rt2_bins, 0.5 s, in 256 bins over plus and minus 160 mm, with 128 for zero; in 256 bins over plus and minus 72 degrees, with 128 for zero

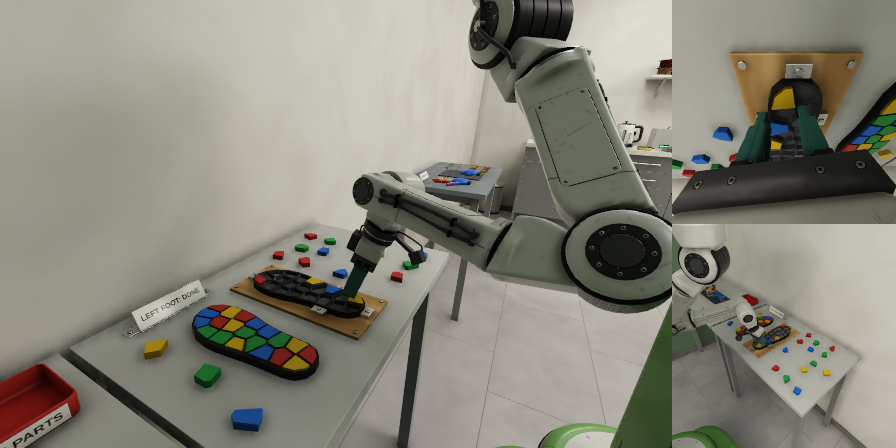R 554 46 56, 34 2 -94, -6 100 0, 37. Base. Camera 361 640 414, 35 -88 -33, -92 -38 3

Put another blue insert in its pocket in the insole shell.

0 133 183 136 128 131 99 115 128 128 128
